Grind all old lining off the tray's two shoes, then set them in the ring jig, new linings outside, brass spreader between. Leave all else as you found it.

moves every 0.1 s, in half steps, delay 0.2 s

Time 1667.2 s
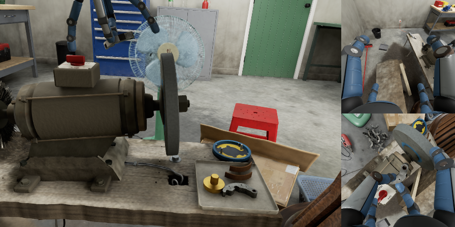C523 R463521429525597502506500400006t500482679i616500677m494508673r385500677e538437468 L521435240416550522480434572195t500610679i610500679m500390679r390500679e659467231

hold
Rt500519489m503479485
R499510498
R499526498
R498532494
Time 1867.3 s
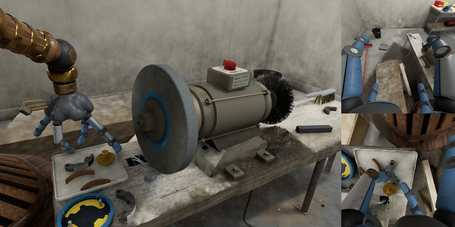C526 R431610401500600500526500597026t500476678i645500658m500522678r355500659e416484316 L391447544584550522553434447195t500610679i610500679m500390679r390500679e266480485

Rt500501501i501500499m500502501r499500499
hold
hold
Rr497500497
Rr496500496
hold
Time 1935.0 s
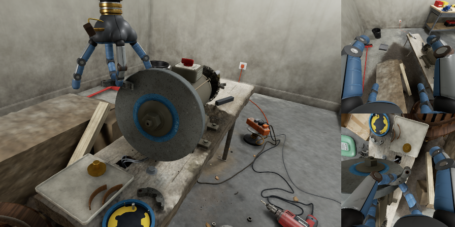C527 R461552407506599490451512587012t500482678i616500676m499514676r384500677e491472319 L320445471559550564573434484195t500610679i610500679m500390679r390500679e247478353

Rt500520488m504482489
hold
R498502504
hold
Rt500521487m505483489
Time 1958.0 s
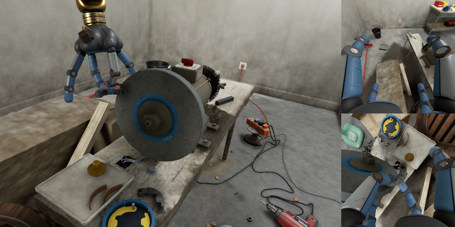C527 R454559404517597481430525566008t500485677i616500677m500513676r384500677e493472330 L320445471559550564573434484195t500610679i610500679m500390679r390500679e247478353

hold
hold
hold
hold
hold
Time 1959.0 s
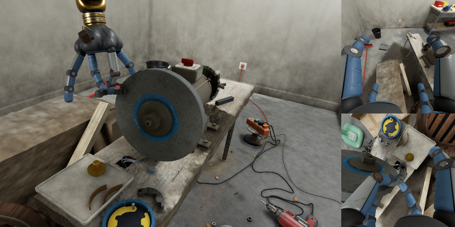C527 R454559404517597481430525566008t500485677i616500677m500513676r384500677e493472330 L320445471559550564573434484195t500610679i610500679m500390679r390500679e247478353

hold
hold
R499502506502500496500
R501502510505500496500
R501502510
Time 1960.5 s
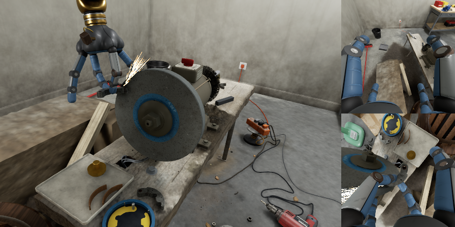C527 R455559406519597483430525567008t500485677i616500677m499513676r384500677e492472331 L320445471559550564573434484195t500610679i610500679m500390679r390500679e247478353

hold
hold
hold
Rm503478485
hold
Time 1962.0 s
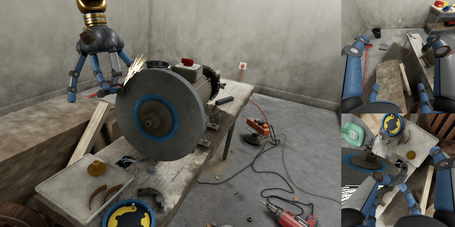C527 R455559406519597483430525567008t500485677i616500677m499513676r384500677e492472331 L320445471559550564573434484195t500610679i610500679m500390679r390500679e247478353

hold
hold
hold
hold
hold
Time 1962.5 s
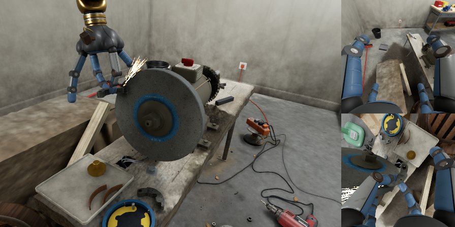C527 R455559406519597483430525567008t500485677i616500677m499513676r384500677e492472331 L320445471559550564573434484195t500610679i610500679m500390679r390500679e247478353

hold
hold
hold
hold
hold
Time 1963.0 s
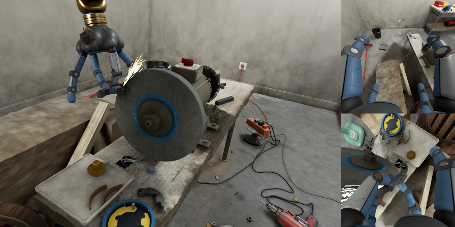C527 R455559406519597483430525567008t500485677i616500677m499513676r384500677e492472331 L320445471559550564573434484195t500610679i610500679m500390679r390500679e247478353

hold
hold
Rt499517489m504478485
hold
hold
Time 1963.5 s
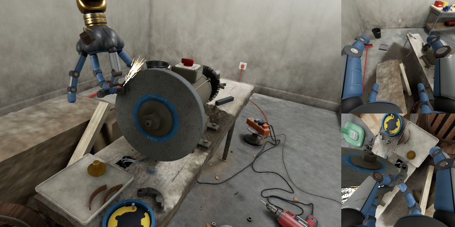C527 R455559406519597483430525567008t500485677i616500677m500513676r384500677e492472331 L320445471559550564573434484195t500610679i610500679m500390679r390500679e247478353

hold
hold
hold
hold
hold
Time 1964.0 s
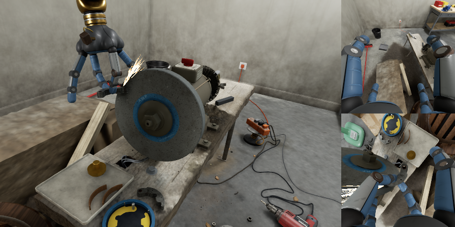C527 R455559406519597483430525567008t500485677i616500677m500513676r384500677e492472331 L320445471559550564573434484195t500610679i610500679m500390679r390500679e247478353

hold
R496500498496498503500e512490495
R495498493
R494498490496498503500
R490498490
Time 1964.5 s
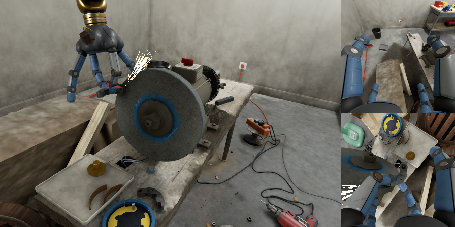C527 R455559405518597482430525567008t500485677i616500677m501513676r384500677e493471331 L320445471559550564573434484195t500610679i610500679m500390679r390500679e247478353

R483494498
R477490504
R482492504
hold
hold
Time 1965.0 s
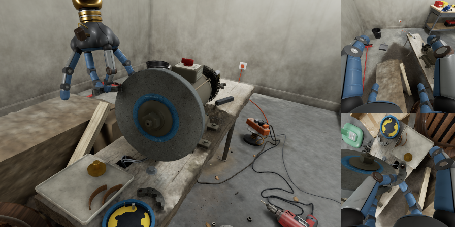C527 R451557404517597481429525566008t500485677i616500677m502513676r384500677e492472332 L320445471559550564573434484195t500610679i610500679m500390679r390500679e247478353

Rt499517489m500478485
hold
hold
hold
hold
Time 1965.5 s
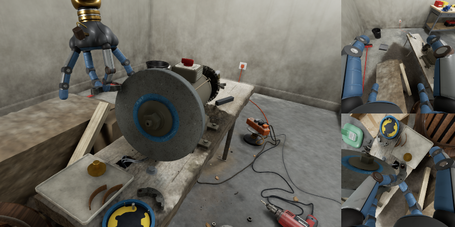C527 R451557404517597481429525566008t500485677i616500677m502513676r384500677e492472332 L320445471559550564573434484195t500610679i610500679m500390679r390500679e247478353

hold
hold
hold
R496494503
R483466498
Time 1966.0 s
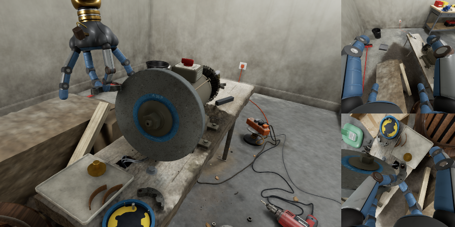C527 R451557404517597481429525566008t500485677i616500677m502513676r384500677e492472332 L320445471559550564573434484195t500610679i610500679m500390679r390500679e247478353

R472434489502496501500
R480422471510478508500e551460457
R492424452519460515500m499478485e584426425
R500432441524450518500e594404403
R503440440524448518500e588392393
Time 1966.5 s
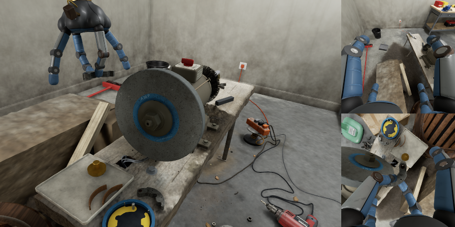C527 R447541398514599492419516556008t500485677i616500677m501513676r384500677e501465324 L320445471559550564573434484195t500610679i610500679m500390679r390500679e247478353

R503458454519458515500e566404413
R501480478
hold
hold
hold
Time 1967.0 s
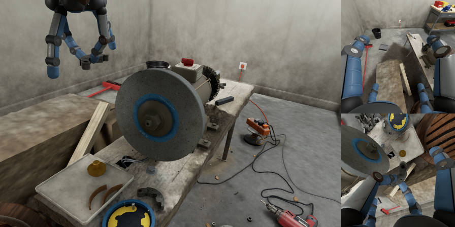C527 R447531389504600509405501532008t500485677i616500677m501513676r384500677e513448309 L320445471559550564573434484195t500610679i610500679m500390679r390500679e247478353

R497502501
hold
R497502501
hold
hold
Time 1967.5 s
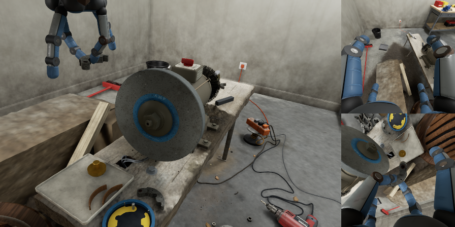C527 R447531389504600508405501532008t500485677i616500677m501513676r384500677e513449310 L320445471559550564573434484195t500610679i610500679m500390679r390500679e247478353

hold
hold
hold
hold
Rm498478485
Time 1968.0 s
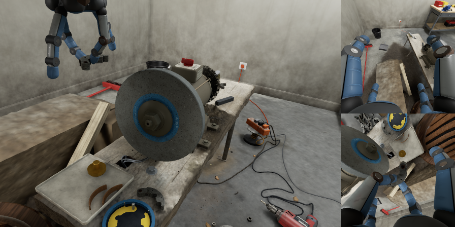C527 R447532389504600508405501532008t500485677i616500677m501513676r384500677e513449310 L320445471559550564573434484195t500610679i610500679m500390679r390500679e247478353

hold
hold
hold
hold
hold
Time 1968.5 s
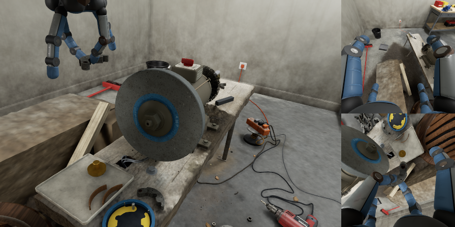C527 R447532389504600508405501532008t500485677i616500677m501513676r384500677e513449310 L320445471559550564573434484195t500610679i610500679m500390679r390500679e247478353

hold
hold
hold
hold
hold
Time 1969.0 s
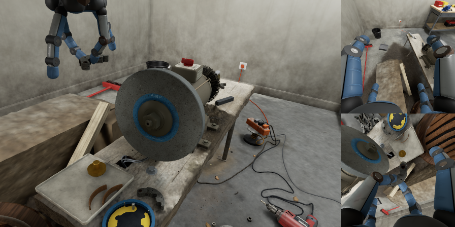C527 R447532389504600508405501532008t500485677i616500677m501513676r384500677e513449310 L320445471559550564573434484195t500610679i610500679m500390679r390500679e247478353

hold
hold
hold
hold
hold
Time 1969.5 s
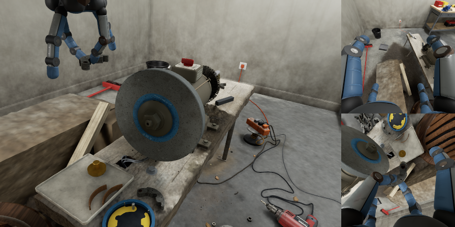C527 R447532389504600508405501532008t500485677i616500677m501513676r384500677e513449310 L320445471559550564573434484195t500610679i610500679m500390679r390500679e247478353

hold
hold
hold
hold
hold
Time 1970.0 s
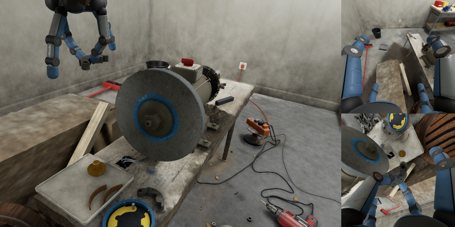C527 R447532389504600508405501532008t500485677i616500677m501513676r384500677e513449310 L320445471559550564573434484195t500610679i610500679m500390679r390500679e247478353

hold
hold
hold
hold
hold
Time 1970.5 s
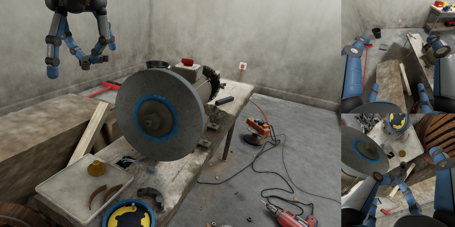C527 R447532389504600508405501532008t500485677i616500677m501513676r384500677e513449310 L320445471559550564573434484195t500610679i610500679m500390679r390500679e247478353

hold
hold
hold
hold
hold
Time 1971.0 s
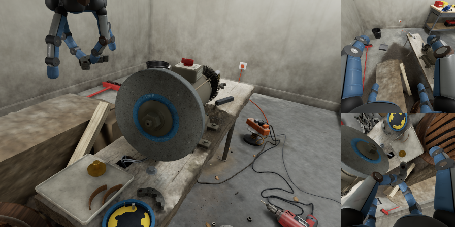C527 R447532389504600508405501532008t500485677i616500677m501513676r384500677e513449310 L320445471559550564573434484195t500610679i610500679m500390679r390500679e247478353

hold
Rm497477485
hold
hold
hold
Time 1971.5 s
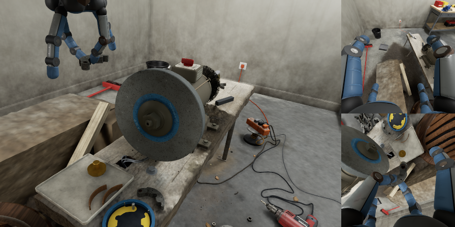C527 R447532389504600508405501532008t500485677i616500677m500513676r384500677e513449310 L320445471559550564573434484195t500610679i610500679m500390679r390500679e247478353

hold
hold
hold
hold
hold
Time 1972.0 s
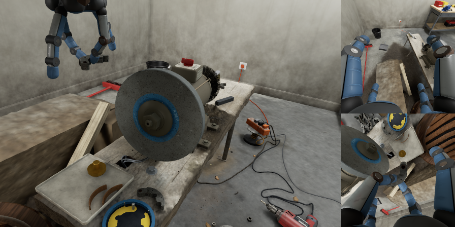C527 R447532389504600508405501532008t500485677i616500677m500513676r384500677e513449310 L320445471559550564573434484195t500610679i610500679m500390679r390500679e247478353

hold
hold
hold
hold
hold
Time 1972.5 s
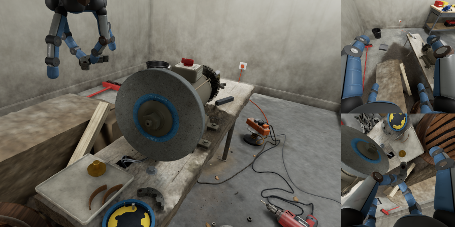C527 R447532389504600508405501532008t500485677i616500677m500513676r384500677e513449310 L320445471559550564573434484195t500610679i610500679m500390679r390500679e247478353

hold
hold
R532492542487526502500
R567484582474550506500
R584484596471550507500e487524561
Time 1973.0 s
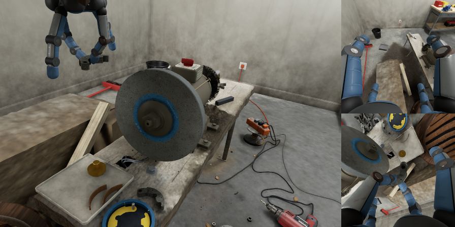C527 R450531392504600505408502539008t500485677i616500677m500513676r384500677e512450311 L320445471559550564573434484195t500610679i610500679m500390679r390500679e247478353

R588488589474536506500e500504566
R591496575481512506500
R591504563490492506500
R593508560494482506500
R593510560495480509500e506492531
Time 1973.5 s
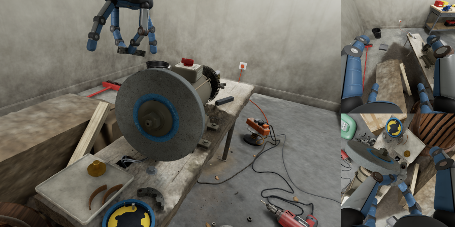C527 R474529413495598483419506558008t500485677i616500677m500513676r384500677e512452329 L320445471558550564573434484195t500610679i610500679m500390679r390500679e247478353

R594510558495480509500e500498534
R588512555495480509500
R572520544497484505500
R545530531500490504500
R520532518
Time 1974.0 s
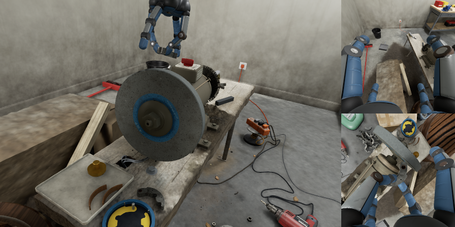C527 R497532427489596476410501543008t500485677i616500677m500513676r384500677e514447343 L320445471558550564573434484195t500610679i610500679m500390679r390500679e247478353

R504528514
R496518520
R496508528
R503502531e487510520
R511500531e481518517
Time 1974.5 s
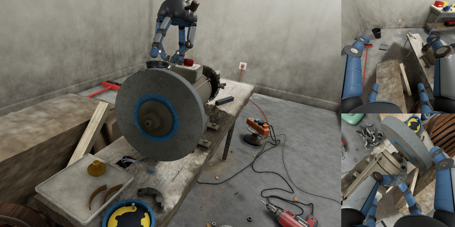C527 R500538432489596476409500541008t500485677i616500677m500513676r388499678e513448349 L320445471559550564573434484195t500610679i610500679m500390679r390500679e247478353

R515502526e489510517
R521502525e499498515
R522498519
R518490510
R514474503
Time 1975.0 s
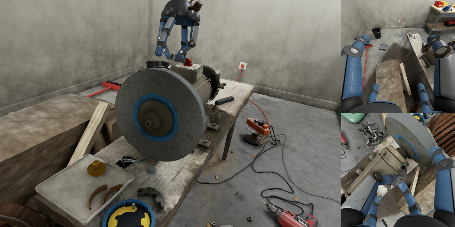C527 R504537438489596476409500541008t500485677i616500677m500513676r390502679e510449354 L320445471558550564573434484195t500610679i610500679m500390679r390500679e247478353

R514462496
R529474480
R542494468
R533504477
hold
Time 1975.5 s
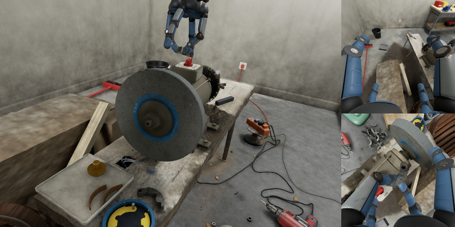C527 R512531434489597476409500541008t500485677i616500677m500513676r385500677e514446350 L320445471559550564573434484195t500610679i610500679m500390679r390500679e247478353

R499500502498500499500
hold
hold
Rt500516490m499477485
hold
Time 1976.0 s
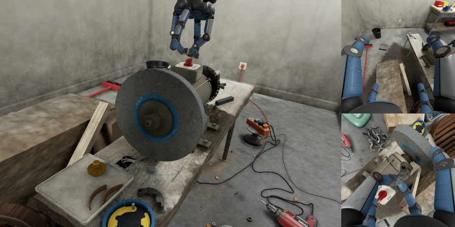C527 R513531433489597476409500541008t500485677i616500677m500513676r385500677e514445349 L320445471559550564573434484195t500610679i610500679m500390679r390500679e247478353

hold
hold
hold
hold
hold
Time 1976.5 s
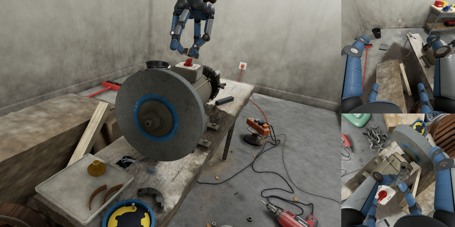C527 R513532433489596476409500541008t500485677i616500677m500513676r385500677e514445349 L320445471559550564573434484195t500610679i610500679m500390679r390500679e247478353

hold
hold
R497518501
R496534503
R493532508
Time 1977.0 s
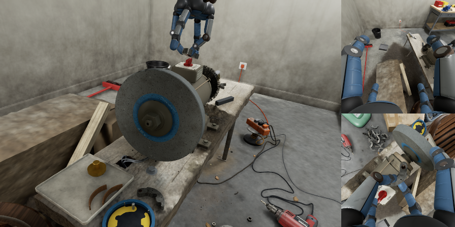C527 R513533433489597476409500541008t500485677i616500677m500513676r385500677e514446349 L320445471559550564573434484195t500610679i610500679m500390679r390500679e247478353

R491518516
R484508521
R480502521
R474500518
R469502515
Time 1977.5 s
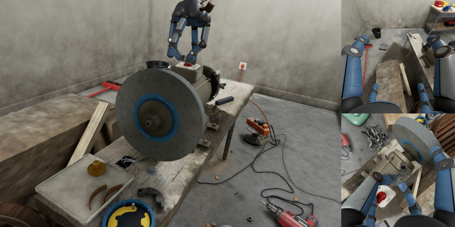C527 R511538436489596476409501542008t500485677i616500677m500513676r387495678e512447353 L320445471559550564573434484195t500610679i610500679m500390679r390500679e247478353

R465502510
R463500505
R465498501
R474490497
R489470499
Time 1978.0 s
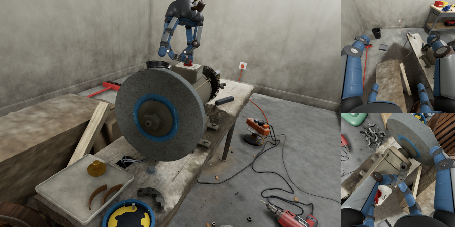C527 R504537438490597476410501543008t500485677i616500677m500513676r382495675e510449354 L320445471558550564573434484195t500610679i610500679m500390679r390500679e247478353

R501454503
R503466504
R501488503499498502500
R499500502
hold
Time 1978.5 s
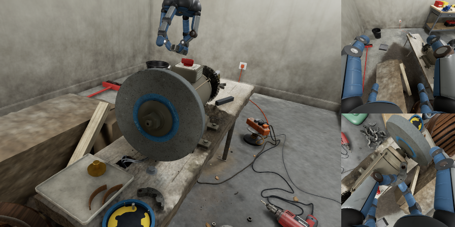C527 R504530438489596476409500541008t500485677i616500677m500513676r384500677e512446353 L320445471559550564573434484195t500610679i610500679m500390679r390500679e247478353

hold
R490500497501502498500
R450498466501510494500e492530448
R409496432504518489500
R388494416507520488500
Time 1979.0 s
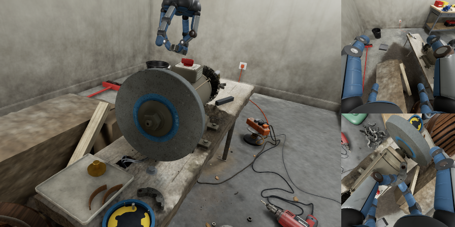C527 R500530435490597477410501544008t500485677i616500677m500513676r384500677e512449349 L320445471559550564573434484195t500610679i610500679m500390679r390500679e247478353

R386492413506522489500
R385494414506522489500
R387498420506524489500e476528423
R389516437502536488500e477522451
R395538459501552485500e462534474
